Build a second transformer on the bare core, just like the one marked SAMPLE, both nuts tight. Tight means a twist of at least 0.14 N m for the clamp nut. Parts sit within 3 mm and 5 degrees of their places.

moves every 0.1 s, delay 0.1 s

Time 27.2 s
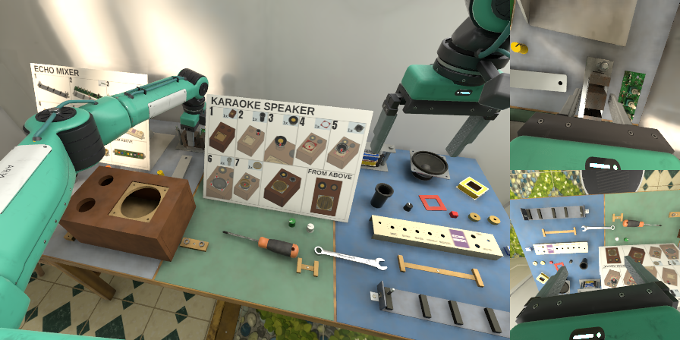C547 R564569324500600500400500507110e641527282 L444642421483599503520500598053e412574338

hold
hold
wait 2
L500493502
L500482502e495482501
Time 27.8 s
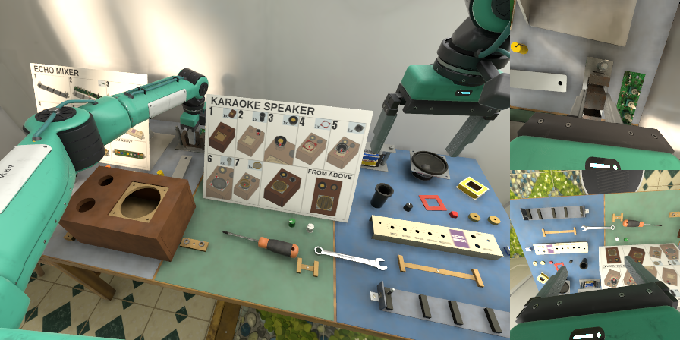C547 R564569324500600500400500507110e641527282 L444642421483598503520500598032e412574338

L500464503e494473502
L500450502e492468500
L500440500e492469500
L499438500e494467500
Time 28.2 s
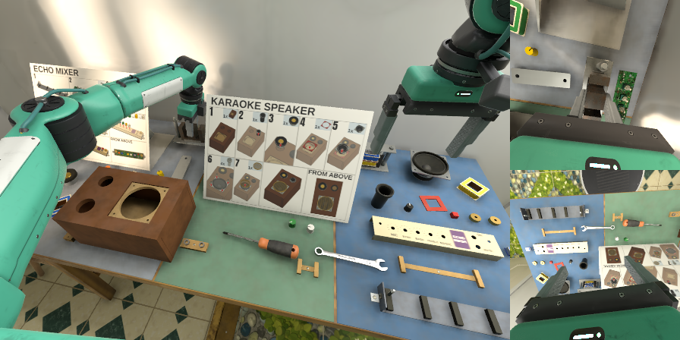C547 R564570323500600500400500507110e641527281 L444631420483599503520500598032e410567338

L497442496e491465498
L495447488
L490458474
L486469461
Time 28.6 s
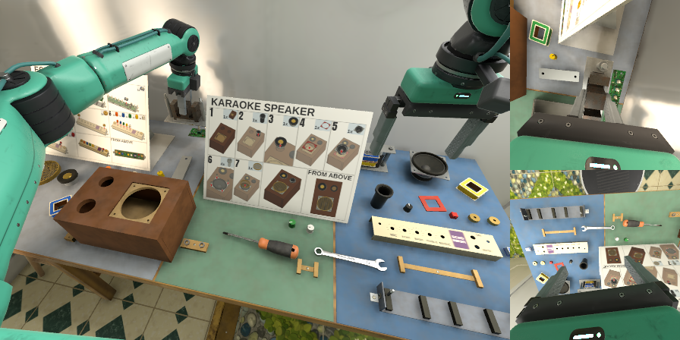C547 R564570323500600500400500507110e641527281 L443608417483599503520500598032e404556337

L483483452e453489478
L485491449e457492477
L491497447e462494477
L500499447e470495480
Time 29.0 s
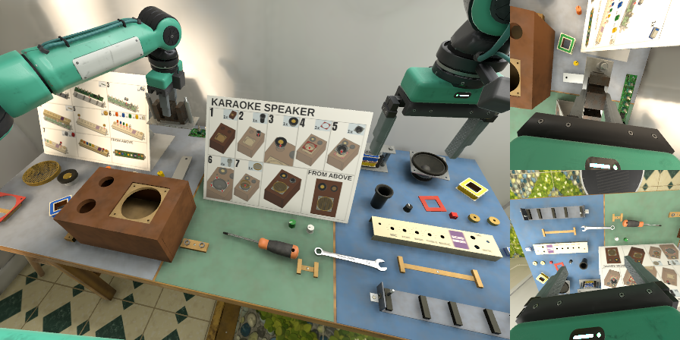C547 R564570323500600500400500507110e641527282 L438600399483599504520499598032e385553328

L508499447499501500500e478496484
L514499447e486496489
L520498449e494496495
L525497452e502494501
